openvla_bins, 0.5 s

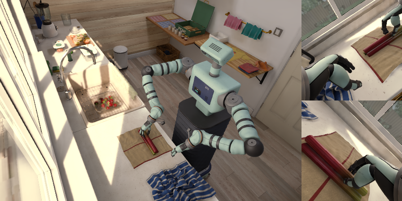R -35 242 1400, -1 79 61, -87 29 -40, 16, tips 12 24 105, 18 53 106, 4 53 105. L 161 330 1268, -19 56 81, 86 -31 41, 34, tips 12 -16 105, 18 -63 105, 3 -63 105. Base. Camera 2063, 6 -74 -67

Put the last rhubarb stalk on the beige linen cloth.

127 127 129 128 128 128 4 128 128 128 128 128 128 128 128 128 128 128 128 128 128 128 111 128 128 128 128 128 128 128 128 128 128 128 128
